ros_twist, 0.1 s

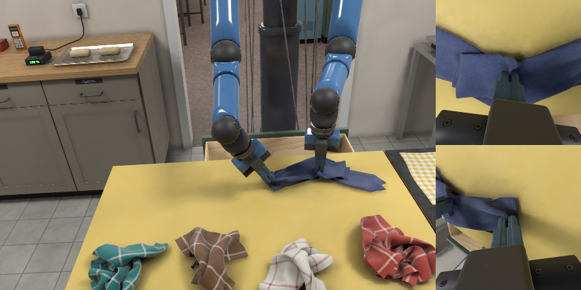R 572 -119 836, -16 50 -85, 36 -77 -53, 3. L 531 42 831, -1 1 -100, -25 -97 -1, 3. Base. Camera 1492 -210 1547, -84 -4 -54, -1 100 -7

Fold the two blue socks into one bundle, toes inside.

right_twist: {linear: {x: 0.000, y: 0.000, z: 0.000}, angular: {x: 0.00, y: 0.00, z: 0.00}}
right_gripper: {position: 0.000}
left_twist: {linear: {x: 0.001, y: -0.002, z: -0.004}, angular: {x: 0.00, y: 0.00, z: 0.00}}
left_gripper: {position: 0.022}
cmd_vel: {linear: {x: 0.000, y: 0.000}, angular: {z: 0.00}}
